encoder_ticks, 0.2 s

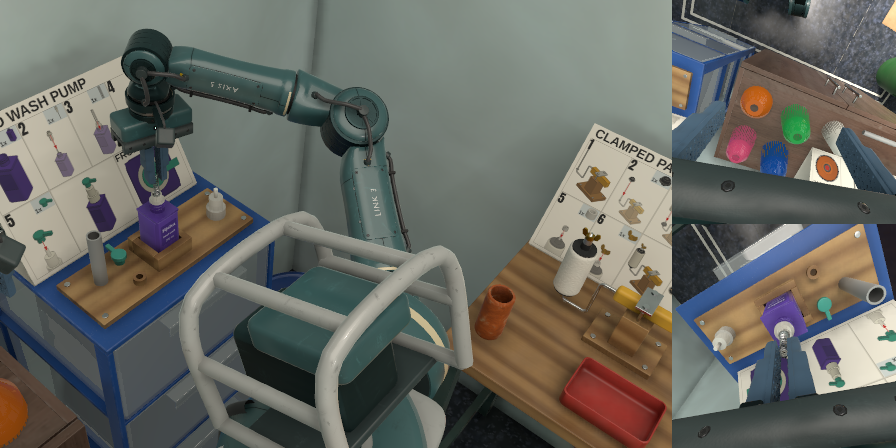R joints 136 41 -120 76 -59 100 -127, 496 -295 187, 1 0 -100, 41 91 1, 9. L joints 159 16 -129 71 -28 105 -140, 397 125 327, 0 0 -100, 0 100 0, 110. Torso joints 267. Base. Camera -113 385 960, 29 -67 -69, -87 -48 11
3591,2517,679,2911,1376,3186,599,9,3852,2231,580,2856,1735,3245,452,110,267,0,0,2048

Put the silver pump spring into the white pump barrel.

3576,2532,676,2941,1364,3161,611,8,3852,2231,580,2856,1735,3245,452,110,267,0,0,2048
